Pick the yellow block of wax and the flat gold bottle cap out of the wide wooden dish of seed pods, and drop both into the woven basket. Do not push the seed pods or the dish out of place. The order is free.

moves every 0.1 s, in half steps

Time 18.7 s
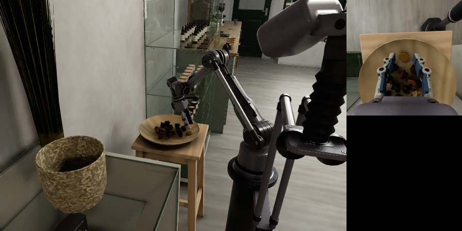C526 R524659555538592492471504404047

R512534499502500504500
R508532499
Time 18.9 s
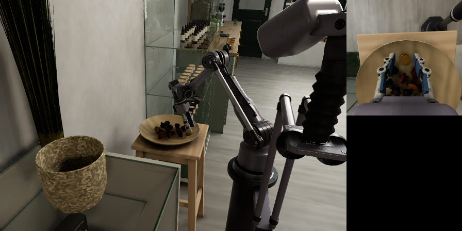C526 R526663555537593493471504404047

R506528498
R498522502
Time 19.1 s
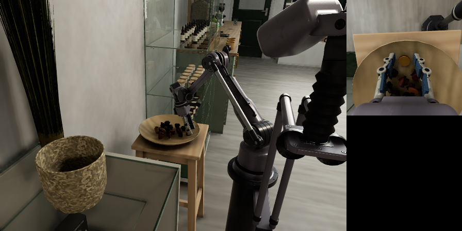C526 R526666555537593493471504404047

R492516505
R488510503
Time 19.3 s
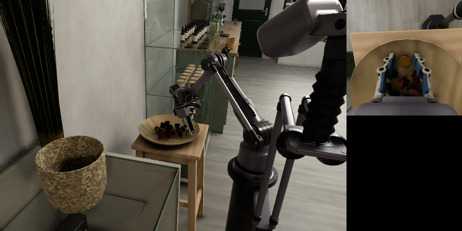C526 R526668556537593493471504404047

R490508503
hold
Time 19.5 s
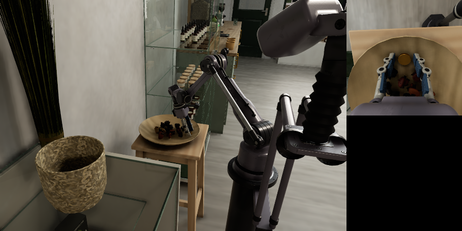C526 R524669556537593493471504404047

hold
R500498498500500500460
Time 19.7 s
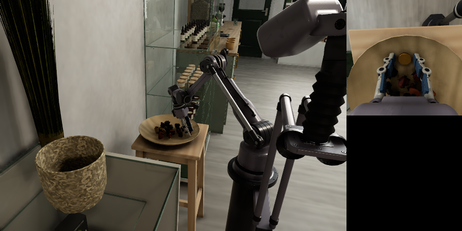C526 R524669556537593493471504404047

R500500500500500500460
R500500500500500500460
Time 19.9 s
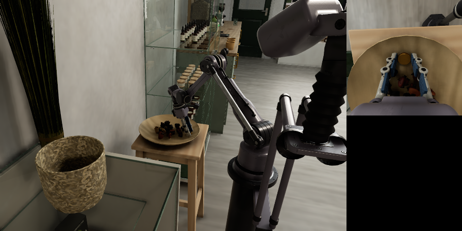C526 R524669556537593493471504404034

R500500500500500500490
R500498500500500500490
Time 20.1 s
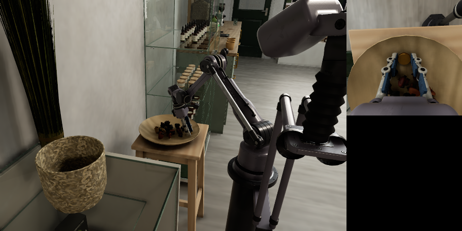C526 R524669556537593493471504404033

R500488500500500500490
R500474498
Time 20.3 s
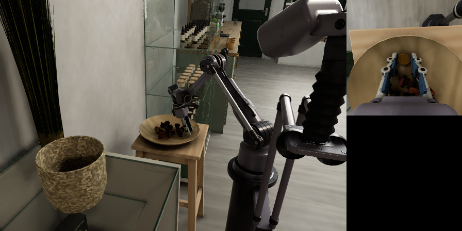C526 R524668556537593493471504404033

R500458496
R498446496
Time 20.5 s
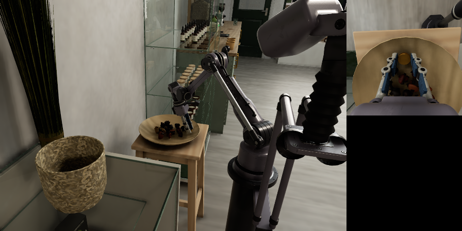C526 R524663556537593493471504404033

R496440494
R495438490
